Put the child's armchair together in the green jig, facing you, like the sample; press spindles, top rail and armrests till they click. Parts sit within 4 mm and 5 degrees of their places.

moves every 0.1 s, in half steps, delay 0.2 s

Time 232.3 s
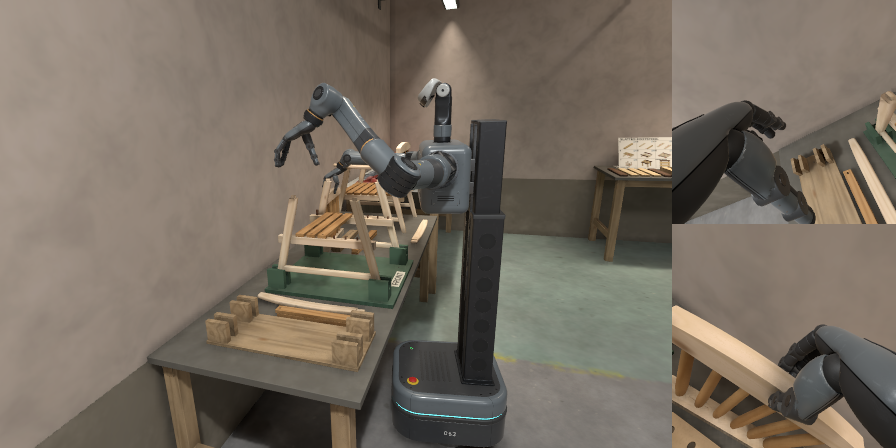C516 R490613791500600497403501524019t517527623i525562625m506563625r486563621e596569753 L468544573501600500599499484096t517513622i529394623m506393625r482393621e540548512

R500534503
R502536501
hold
R502526501
R500508503
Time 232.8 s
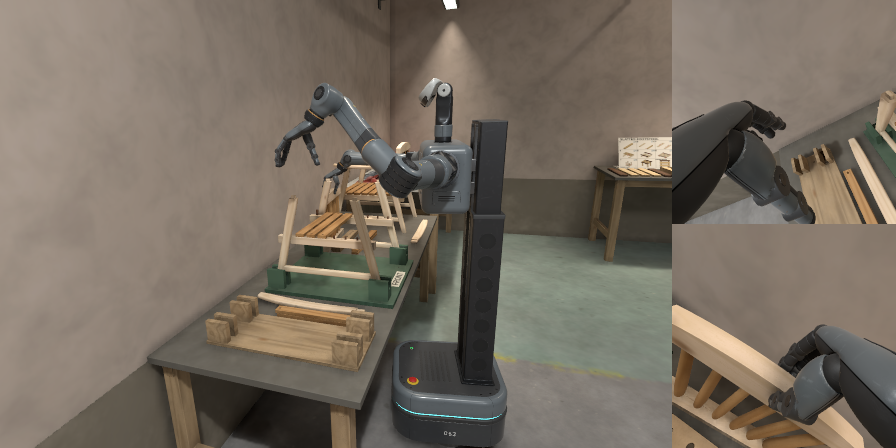C516 R490614790499600497403500524019t517527623i525562625m506563625r486563621e596570753 L468544572500600500599500484096t517513622i529394623m506393625r482393621e540548512

R500498503
hold
hold
hold
hold
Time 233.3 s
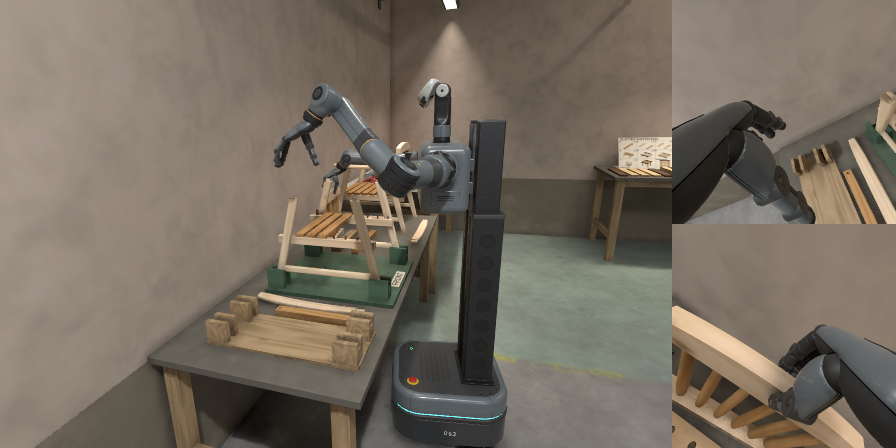C516 R489613791500600496403501523019t517527623i525563625m506563625r486563621e596569753 L467544573501600500599499484096t517513622i529394623m506393625r482393621e540548512

R500476500
R497452500
R491428495
R484420484
R471410473500502500500
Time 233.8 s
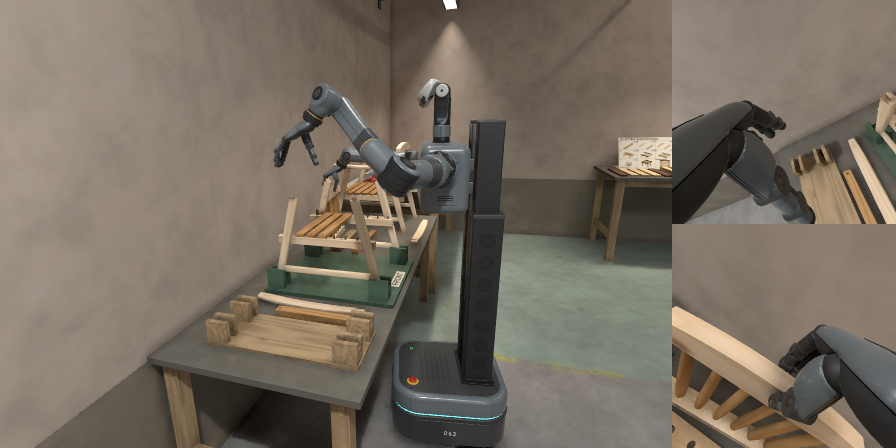C516 R489608791501600496403502524019t517527623i525563625m506563625r486563621e596568754 L467544573501600500599499484096t517513622i529394623m506393625r482393621e540548512

R460410464
R452410454500502500500
R450414447500502500500
R449418439500502503500
R450424432500502503500
